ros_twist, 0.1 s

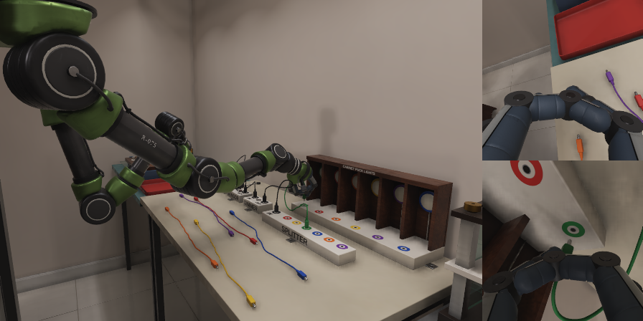R 853 40 67, 50 29 -82, -81 48 -32, 0, tips 0 -8 144, 12 -22 97, -12 12 143. L 447 388 176, -9 81 -58, 90 -18 -40, 0, tips 0 11 145, 12 21 98, -12 -25 147. Base. Camera 83 -842 419, 48 86 -19, 87 -49 0

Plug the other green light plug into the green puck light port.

right_twist: {linear: {x: 0.000, y: 0.004, z: -0.016}, angular: {x: 0.03, y: -0.02, z: 0.00}}
right_gripper: {position: 0.000}
right_thumb: {thumb_x: 0.000, thumb_y: 0.000, thumb_z: 0.000}
right_index: {index_x: 0.000, index_y: 0.000, index_z: 0.000}
right_middle: {middle_x: 0.000, middle_y: 0.000, middle_z: 0.000}
left_twist: {linear: {x: 0.000, y: 0.000, z: 0.000}, angular: {x: 0.00, y: 0.00, z: 0.00}}
left_gripper: {position: 0.000}
left_thumb: {thumb_x: 0.000, thumb_y: 0.000, thumb_z: 0.000}
left_index: {index_x: 0.000, index_y: 0.000, index_z: 0.000}
left_middle: {middle_x: 0.000, middle_y: 0.000, middle_z: 0.000}
cmd_vel: {linear: {x: 0.000, y: 0.000}, angular: {z: 0.00}}
